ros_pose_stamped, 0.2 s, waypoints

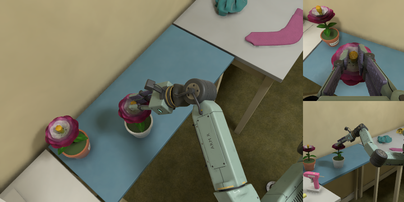R 751 271 231, 72 37 -59, 46 -89 0, 20. Base. Camera 411 483 942, 37 -31 -87, -73 -68 -8
pose: {position: {x: 0.7506, y: 0.2715, z: 0.2306}, orientation: {x: -0.866, y: -0.210, z: -0.441, w: 0.106}}
gripper: {position: 0.0195}
base: {forward: 0.0000, left: 0.0000, turn_left: 0.000}

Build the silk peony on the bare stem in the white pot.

pose: {position: {x: 0.7503, y: 0.2714, z: 0.2308}, orientation: {x: -0.866, y: -0.210, z: -0.440, w: 0.106}}
gripper: {position: 0.0337}
base: {forward: -0.0001, left: -0.0002, turn_left: 0.000}
